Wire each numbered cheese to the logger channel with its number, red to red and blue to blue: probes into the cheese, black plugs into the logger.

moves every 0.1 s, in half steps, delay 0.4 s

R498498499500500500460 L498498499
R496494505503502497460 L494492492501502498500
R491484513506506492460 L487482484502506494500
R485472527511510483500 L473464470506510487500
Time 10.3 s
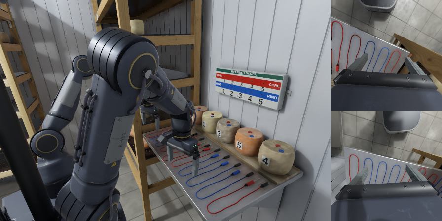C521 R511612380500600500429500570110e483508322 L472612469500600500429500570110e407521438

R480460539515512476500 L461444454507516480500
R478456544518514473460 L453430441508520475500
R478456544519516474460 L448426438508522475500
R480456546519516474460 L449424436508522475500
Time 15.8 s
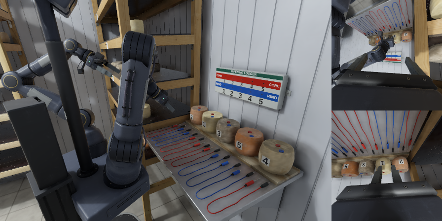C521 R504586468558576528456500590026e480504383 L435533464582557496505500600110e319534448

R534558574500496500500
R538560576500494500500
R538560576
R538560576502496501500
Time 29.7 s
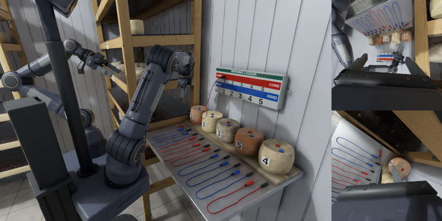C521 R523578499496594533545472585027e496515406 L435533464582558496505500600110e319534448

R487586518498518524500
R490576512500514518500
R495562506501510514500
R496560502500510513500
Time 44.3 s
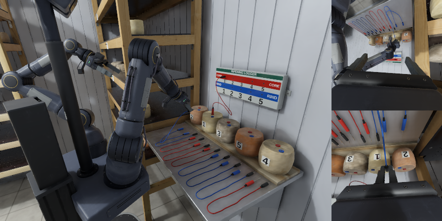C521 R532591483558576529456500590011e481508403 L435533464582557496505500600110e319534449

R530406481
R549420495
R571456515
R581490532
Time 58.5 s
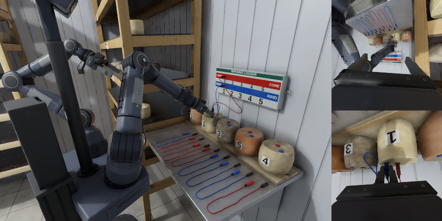C521 R565600479580558516481500598012e467520432 L435533464582558496505500600110e319534448

R498494496501500498500
R497496497e500498497
Re503500500
hold
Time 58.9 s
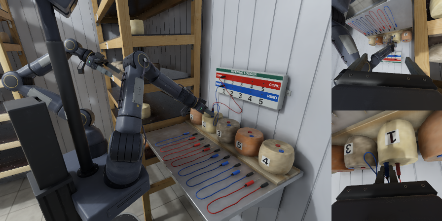C521 R565600479580558515481500598012e468519431 L435533464582558496505500600110e319534448

hold
hold
R500500497
hold
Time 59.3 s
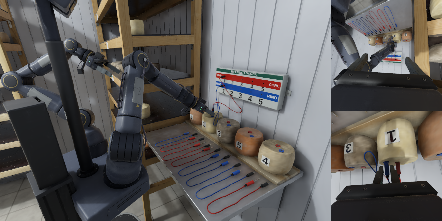C521 R564599479580557516481500598019e468519431 L435533464582558496505500600110e319534448

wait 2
R491488495
R481472494
R462448492
R449432489500500500507
R435430484497498503500
R426448482497494510500
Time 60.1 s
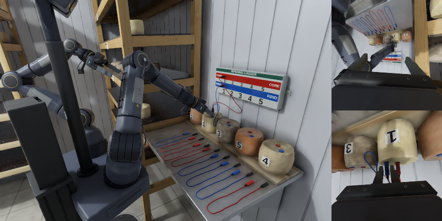C521 R564599478580557516481500598019e468518430 L435533464582558496505500600110e319534448

R425496483494486519500
R431546489491480526500
R453584500491478526500
R479598509492482522500
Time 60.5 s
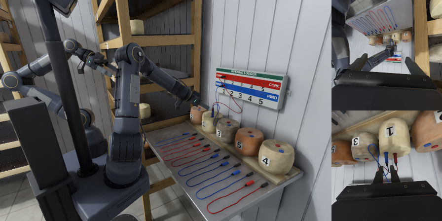C521 R554587476580558516480500598025e464510417 L435533464582557496505500600110e319534448

R493608515492484522500
R497602516494484519500
R498588512497486516500
R498572506498490512500
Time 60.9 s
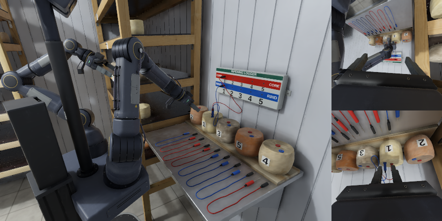C521 R540593475568570522468501595026e467507407 L435533463582557496505500600110e319534448

R499552504499494507500
R499540502
R498520499499500502500
hold
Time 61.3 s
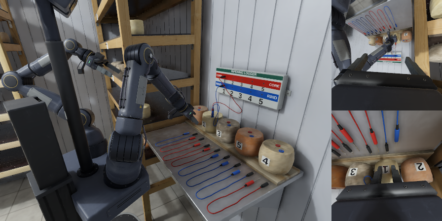C521 R539614478555580525458501591026e475512418 L435533464582558496505500600110e319534448

hold
hold
R501510498
R501522498
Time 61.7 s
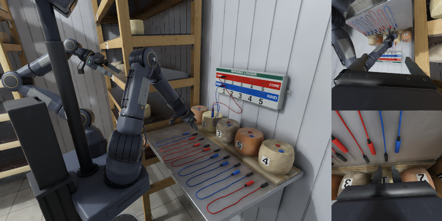C521 R539623479552582525456500590026e477516424 L435533464582558496505500600110e319534448

R500532497501500498500
R498536499
R498534499
R498526499
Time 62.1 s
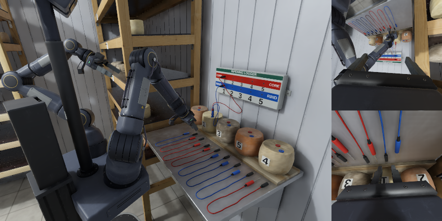C521 R539623479552582525456500590026e477516424 L435533464582558496505500600110e319534448

R500514497
R500506497
hold
R500500497500500500474
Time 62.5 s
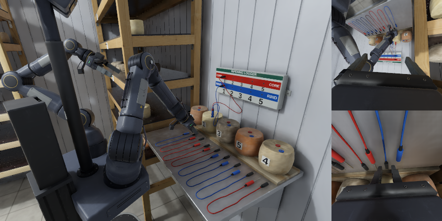C521 R539631479552581525456500590026e473521432 L435533464582558496505500600110e319534448

hold
hold
hold
hold
hold
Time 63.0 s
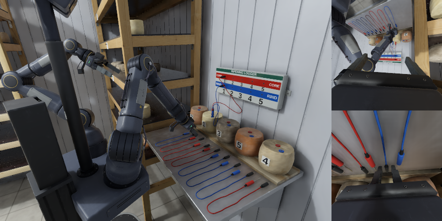C521 R539633479552581526456500590026e472522434 L435533464582558496505500600110e319534448

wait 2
R497484497
R494462495
R495428488
R495404478e530442394
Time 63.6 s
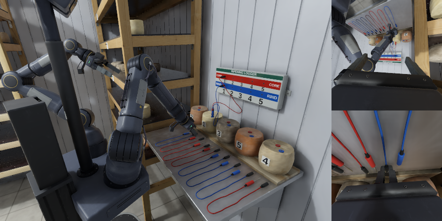C521 R539633478552581526456500590011e472522434 L435533464582557496505500600110e319534448

R502394470e531446380
R506388465e528454377
R508390465
R510390464
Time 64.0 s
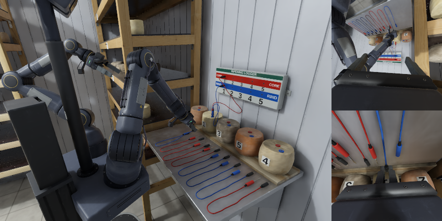C521 R538623477552581526456500590011e474517426 L435533464582557496505500600110e319534448

R510390464
R510390464
R510388467
R511388465
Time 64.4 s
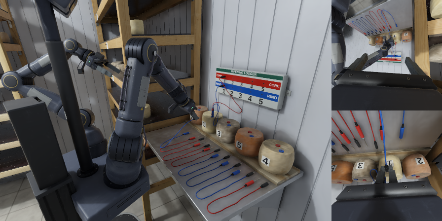C521 R539600470552581526456500590011e479507402 L435533464582558496505500600110e319534449

R516392469
R528396474
R555416494499500502500
R581444516
